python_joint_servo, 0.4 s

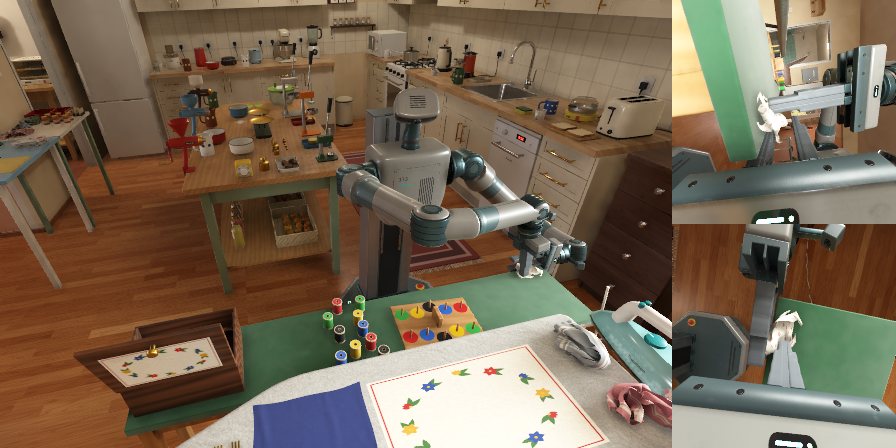R joints 96 -9 -91 87 -86 78 5, 490 241 815, 1 17 -99, 100 2 1, 0. L joints 4 48 -3 110 137 -74 16, 449 229 821, 0 -100 1, 0 1 100, 29. Torso joints 522. Base. Camera 1242 -607 1633, -82 21 -54, 27 96 -3
right.servo_j([1.673, -0.151, -1.592, 1.525, -1.499, 1.369, 0.088])
right.gripper.move(0.000)
left.servo_j([0.075, 0.839, -0.049, 1.914, 2.385, -1.288, 0.272])
left.gripper.move(0.029)
torso.move(0.522)
base.move(0.000, 0.000, 0.000)

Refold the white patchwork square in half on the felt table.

right.servo_j([1.670, -0.151, -1.593, 1.525, -1.498, 1.368, 0.088])
left.servo_j([0.063, 0.836, -0.046, 1.913, 2.383, -1.291, 0.263])
left.gripper.move(0.032)
